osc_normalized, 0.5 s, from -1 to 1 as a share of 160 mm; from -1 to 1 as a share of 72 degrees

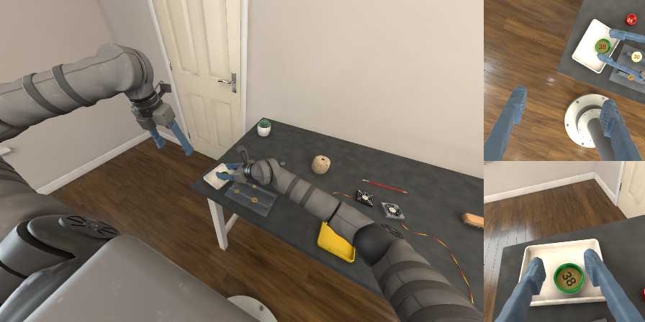R 513 337 52, 15 83 -53, 98 -18 0, 52. L 376 431 256, 20 3 -98, 12 -99 0, 98. Camera 94 37 592, 65 33 -68, 45 -89 0

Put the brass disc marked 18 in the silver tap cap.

[-0.310, -0.495, 0.066, -0.018, 0.003, 0.000, 0.52, 0.000, 0.000, 0.000, 0.000, 0.000, 0.000, -0.59]
